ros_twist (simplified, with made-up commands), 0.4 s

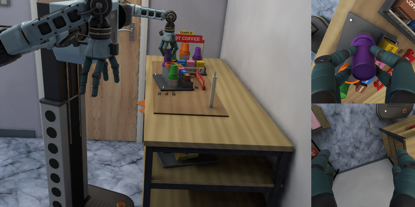R 318 -410 309, 0 0 -100, 0 100 0, 112, tips 19 -66 131, 19 66 131, -19 66 131, -19 -66 131. L 199 609 160, 1 0 -100, 56 83 0, 21, tips 19 19 130, 19 -18 130, -19 -18 130, -19 18 130. Base. Camera 750 -1176 619, -30 87 -39, 94 35 6

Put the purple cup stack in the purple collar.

right_twist: {linear: {x: 0.000, y: 0.000, z: 0.000}, angular: {x: 0.00, y: 0.00, z: 0.00}}
right_gripper: {position: 0.112}
right_thumb: {thumb_x: 0.000, thumb_y: 0.000, thumb_z: 0.000}
right_index: {index_x: 0.000, index_y: 0.000, index_z: 0.000}
right_middle: {middle_x: 0.000, middle_y: 0.000, middle_z: 0.000}
right_ring: {ring_x: 0.000, ring_y: 0.000, ring_z: 0.000}
left_twist: {linear: {x: 0.001, y: 0.001, z: -0.037}, angular: {x: 0.00, y: 0.00, z: 0.00}}
left_gripper: {position: 0.006}
left_thumb: {thumb_x: 0.000, thumb_y: 0.000, thumb_z: 0.000}
left_index: {index_x: 0.000, index_y: 0.000, index_z: 0.000}
left_middle: {middle_x: 0.000, middle_y: 0.000, middle_z: 0.000}
left_ring: {ring_x: 0.000, ring_y: 0.000, ring_z: 0.000}
cmd_vel: {linear: {x: 0.000, y: 0.000}, angular: {z: 0.000}}
